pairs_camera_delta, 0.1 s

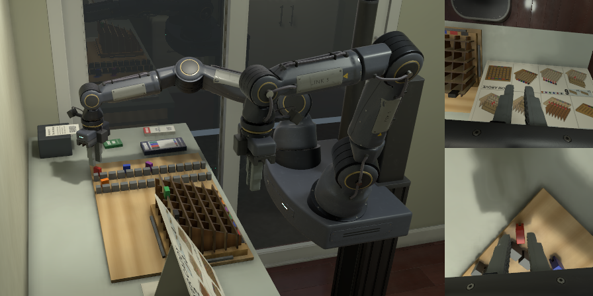R -411 39 1848, -4 88 47, 45 -40 80, 22. L 67 74 1232, -3 88 47, 28 46 -84, 14. Base. Camera 987, 4 -88 -47

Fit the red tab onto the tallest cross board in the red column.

R: position x=+0 y=+6 z=+3 | L: position x=+0 y=+0 z=+0 rotation rx=+0.1 ry=+0.0 rz=+0.0 | base forward=+0 left=+0 turn_left=+0.0
